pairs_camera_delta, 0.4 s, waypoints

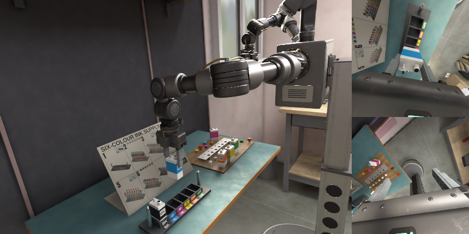R 496 -309 1487, 10 95 29, 89 -22 41, 110. L -8 170 836, 11 95 29, 76 11 -64, 51. Base. Camera 606, -10 -95 -28

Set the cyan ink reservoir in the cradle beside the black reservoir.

R: position x=+0 y=+0 z=+0 | L: position x=-39 y=+50 z=-37 rotation rx=-0.6 ry=-1.4 rz=+0.1 grip=-10 | base forward=+0 left=+0 turn_left=+0.0
